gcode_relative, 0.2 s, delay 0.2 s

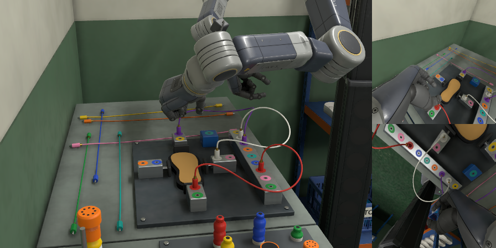R 189 135 208, -93 -25 -28, 26 11 -96, 11, tips 15 28 124, 15 66 126, 6 44 74, -10 41 66, -21 39 59. L 367 480 263, -21 -61 -77, -96 26 6, 11, tips 15 -28 125, 15 -65 125, 7 -44 74, -10 -41 66, -21 -39 60. Base. Camera 273 1371 593, 11 -92 -38, -99 -11 0

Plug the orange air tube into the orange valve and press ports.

T1 G91 G1 X6.7 Y-48.0 Z-8.9 A-14.6 B-8.0 C-4.4 S11.3
T2 G91 G1 X0.4 Y-0.1 Z0.0 A0.0 B0.0 C0.0 S11.3
